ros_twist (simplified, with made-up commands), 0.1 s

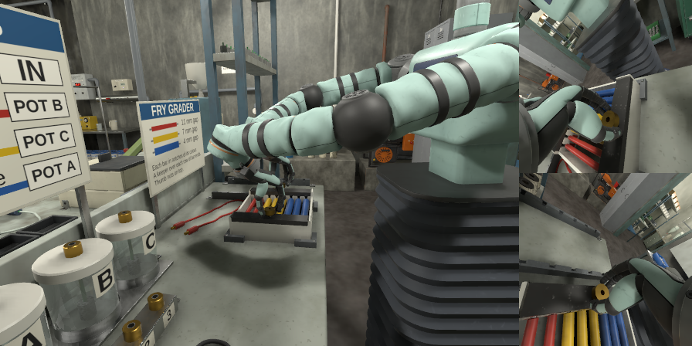R 446 -124 961, 1 0 -100, -76 -65 0, 33, tips 13 17 105, 18 62 105, 3 62 105. L 475 81 959, 0 0 -100, 82 58 0, 33, tips 12 -17 105, 17 -63 106, 3 -63 106. Base. Camera 460 731 1229, 6 -96 -26, -100 -5 -4

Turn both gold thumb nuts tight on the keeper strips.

right_twist: {linear: {x: 0.003, y: 0.002, z: 0.002}, angular: {x: 0.03, y: 0.04, z: -0.04}}
right_gripper: {position: 0.028}
right_thumb: {thumb_x: -0.004, thumb_y: 0.029, thumb_z: 0.000}
right_index: {index_x: 0.000, index_y: -0.024, index_z: 0.000}
right_middle: {middle_x: 0.000, middle_y: -0.028, middle_z: 0.000}
left_twist: {linear: {x: 0.001, y: 0.000, z: -0.004}, angular: {x: 0.06, y: 0.02, z: -0.04}}
left_gripper: {position: 0.028}
left_thumb: {thumb_x: 0.001, thumb_y: -0.029, thumb_z: 0.000}
left_index: {index_x: 0.000, index_y: 0.035, index_z: 0.000}
left_middle: {middle_x: 0.000, middle_y: 0.030, middle_z: 0.000}
cmd_vel: {linear: {x: 0.000, y: 0.000}, angular: {z: 0.00}}
